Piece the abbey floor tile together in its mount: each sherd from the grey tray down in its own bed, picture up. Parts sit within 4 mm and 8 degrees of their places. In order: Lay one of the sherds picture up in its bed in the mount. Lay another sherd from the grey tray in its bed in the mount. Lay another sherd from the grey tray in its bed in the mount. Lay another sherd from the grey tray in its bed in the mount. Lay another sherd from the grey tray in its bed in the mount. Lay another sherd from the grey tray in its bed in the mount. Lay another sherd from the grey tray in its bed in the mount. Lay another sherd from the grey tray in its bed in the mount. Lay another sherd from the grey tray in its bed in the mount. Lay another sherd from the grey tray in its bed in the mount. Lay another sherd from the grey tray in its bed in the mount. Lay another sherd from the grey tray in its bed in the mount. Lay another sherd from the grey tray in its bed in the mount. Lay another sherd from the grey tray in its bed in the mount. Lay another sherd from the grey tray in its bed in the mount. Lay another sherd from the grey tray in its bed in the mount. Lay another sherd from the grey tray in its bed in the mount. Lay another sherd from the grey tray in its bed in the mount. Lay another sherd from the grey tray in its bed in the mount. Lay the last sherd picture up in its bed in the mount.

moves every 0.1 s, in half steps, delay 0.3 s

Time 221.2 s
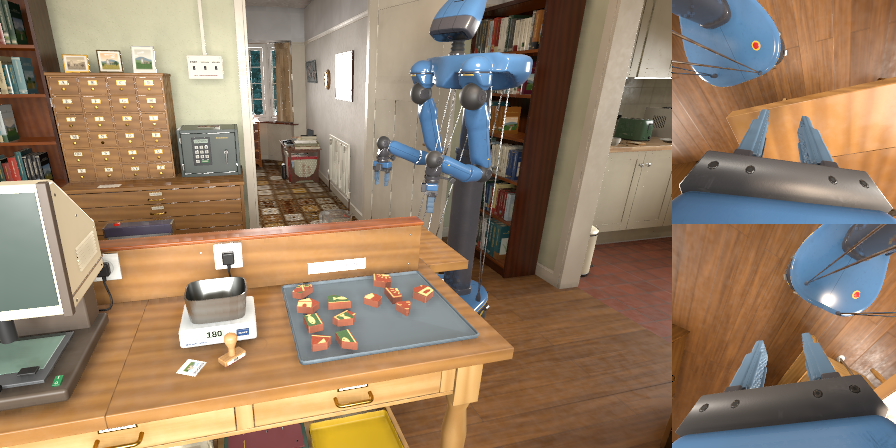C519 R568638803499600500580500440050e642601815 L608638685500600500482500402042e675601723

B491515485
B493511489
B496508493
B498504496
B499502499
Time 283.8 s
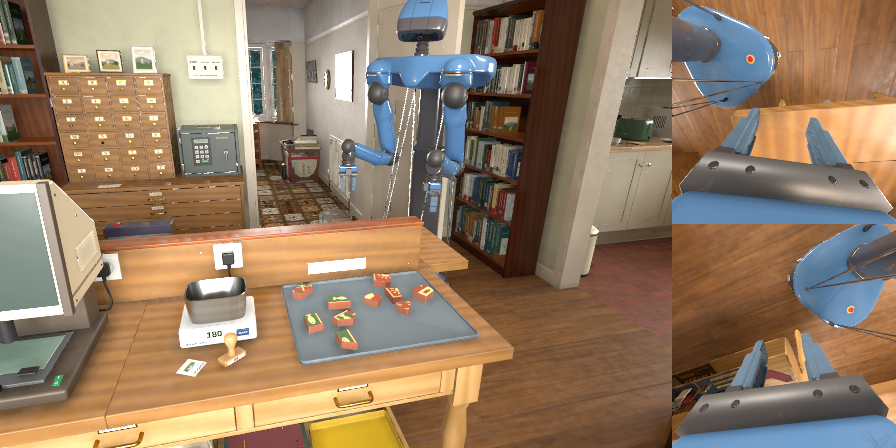C519 R520638774500600500600500506049e581601819 L612638689500600500495500400066e653601753

B490530479
B491527481
B492522484
B494518487
B495514490
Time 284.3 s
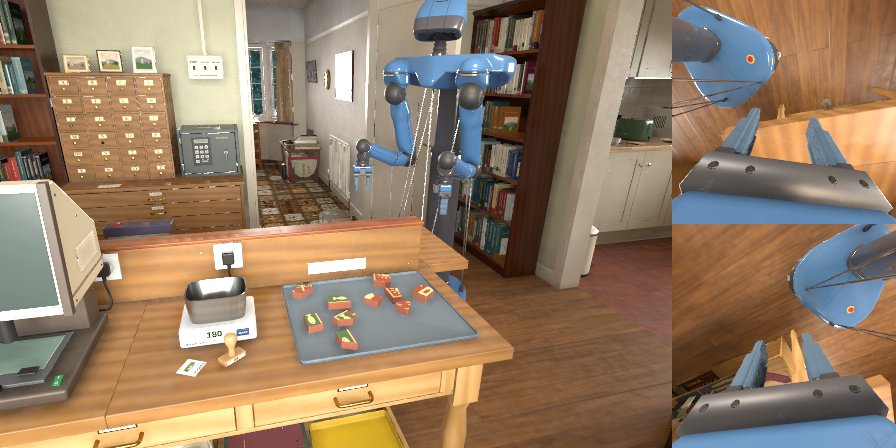C519 R540638773500600500600500495049e607601812 L622638679500600500485500401066e671601738

B497509493
B498504497
B500503499
B501506498
B502511495
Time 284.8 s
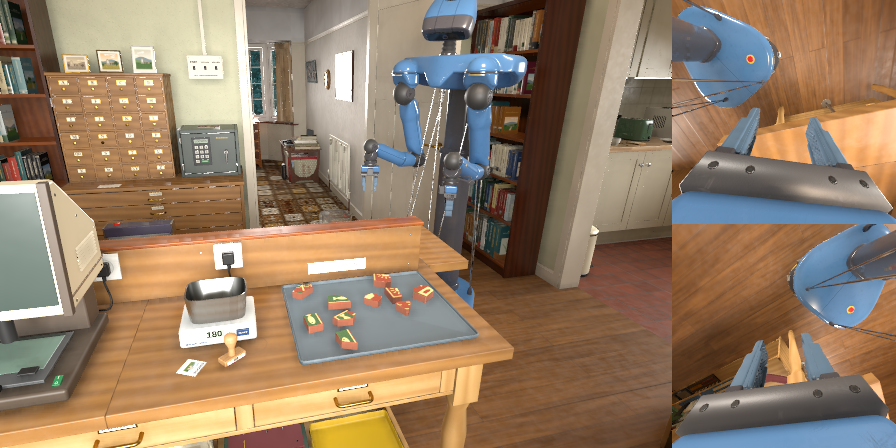C519 R547637773500600500600500491049e615601809 L625638675500600500480500402066e676601733

B502518493
B503525491
B505531489
B506535486
B507540484
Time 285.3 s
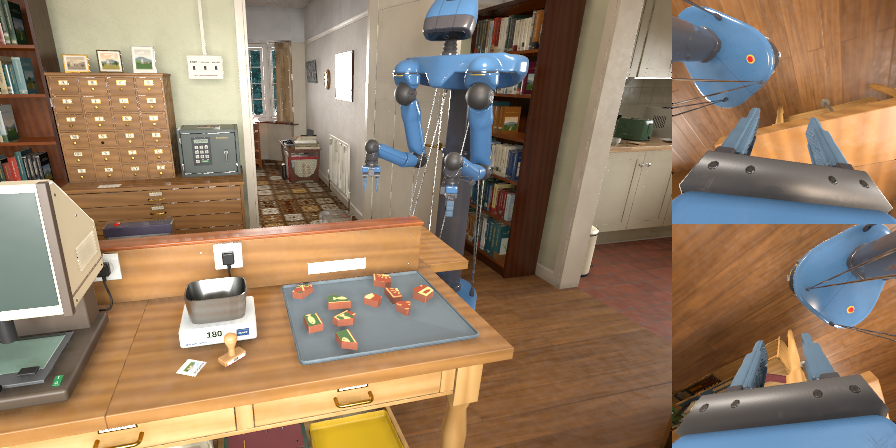C519 R549638771500600499599500490049e617601805 L626637672500600500479500402066e678601729

B507544483
B508548481
B508552479
B509556478
B510559478
